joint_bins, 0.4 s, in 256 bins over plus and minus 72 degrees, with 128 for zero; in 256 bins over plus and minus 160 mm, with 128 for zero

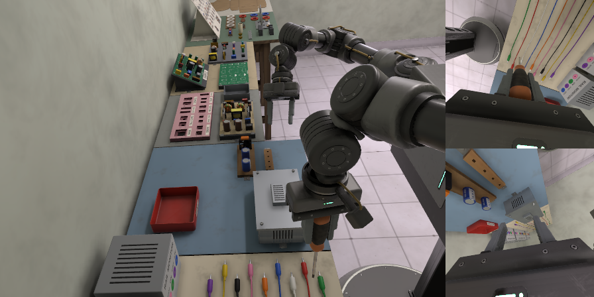R joints 75 73 -55 120 -70 31 77, 439 -302 173, 10 70 -70, -95 27 13, 55. L joints 147 30 -121 121 -66 42 97, 420 223 271, 0 0 -100, 98 18 0, 29. Torso joints 626. Camera 528 615 782, 9 -79 -61, -99 -4 -10

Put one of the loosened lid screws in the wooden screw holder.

155 116 103 132 129 126 135 128 128 128 128 128 128 128 128 1 129
